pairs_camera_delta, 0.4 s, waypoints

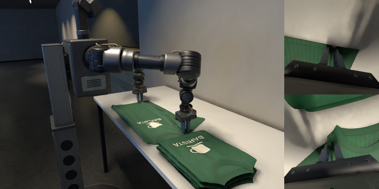R 243 205 1210, 4 96 28, -91 15 -38, 18. L -16 57 1759, 4 96 28, 91 -15 39, 18. Base. Camera 555, -4 -96 -28

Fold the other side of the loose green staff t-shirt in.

R: position x=-5 y=+5 z=-2 rotation rx=+0.1 ry=+0.0 rz=+0.2 grip=-8 | L: position x=-5 y=+4 z=-1 rotation rx=-0.3 ry=+0.0 rz=+0.1 grip=-8 | base forward=+0 left=+0 turn_left=+0.0
